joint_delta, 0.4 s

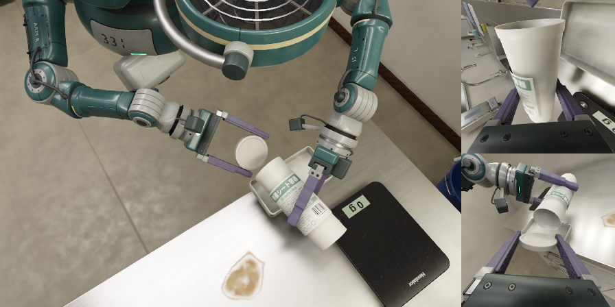R joints 65 -10 -78 83 -115 38 27, 263 292 99, 1 90 -44, 87 -22 -44, 73. L joints 59 109 -76 110 -56 23 -136, 366 399 90, 77 -22 -60, -51 33 -79, 62. Torso joints 549. Camera 576 310 736, -43 -9 -90, -21 98 0

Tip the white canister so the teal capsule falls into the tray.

R494398496316628505365490 L531540441534478429398490
